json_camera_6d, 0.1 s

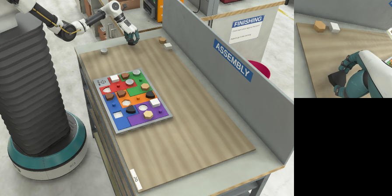R -94 -349 1790, 0 73 68, 89 31 -33, 36, tips 15 21 124, 24 72 125, 6 72 125, -10 41 57, -22 41 52. Base. Camera 1021, 0 -73 -68
{"arm": {"position": [-0.094, -0.349, 1.790], "rotation": [0.455, -0.608, 0.651, 0.891, 0.309, -0.333], "gripper": 0.036, "thumb": [0.015, 0.021, 0.124], "index": [0.024, 0.072, 0.125], "middle": [0.006, 0.072, 0.125], "ring": [-0.010, 0.041, 0.057], "little": [-0.022, 0.041, 0.052]}, "base": [0.000, 0.000, 0.000]}

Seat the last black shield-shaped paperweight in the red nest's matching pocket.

{"arm": {"position": [-0.094, -0.365, 1.776], "rotation": [0.455, -0.607, 0.652, 0.890, 0.310, -0.334], "gripper": 0.021, "thumb": [0.016, 0.034, 0.122], "index": [0.023, 0.065, 0.124], "middle": [0.006, 0.066, 0.124], "ring": [-0.010, 0.042, 0.056], "little": [-0.021, 0.041, 0.052]}, "base": [0.000, 0.000, 0.000]}
